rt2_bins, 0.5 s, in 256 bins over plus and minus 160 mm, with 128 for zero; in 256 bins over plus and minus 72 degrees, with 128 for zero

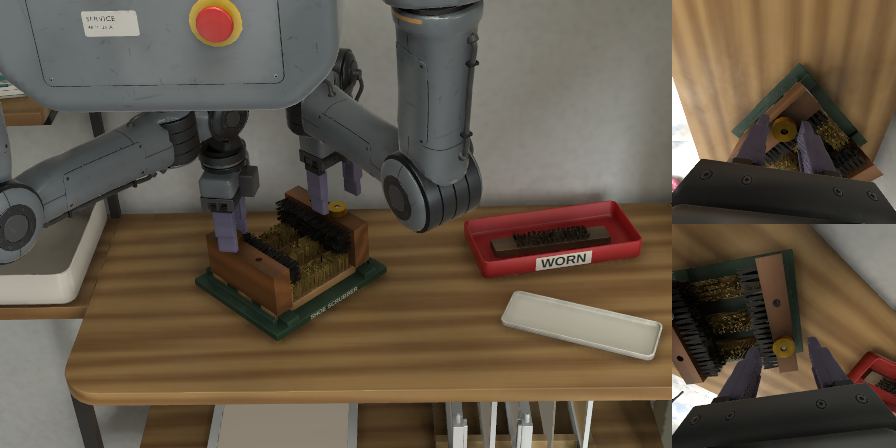R 388 -106 132, 0 0 -100, 75 -66 0, 60. L 309 45 115, -1 0 -100, 99 -13 -1, 39. Base. Camera -925 -236 985, 82 8 -57, 7 -100 -5

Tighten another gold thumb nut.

0 140 107 155 128 128 204 92 128 128 128 128 128 230 150 128 128 128
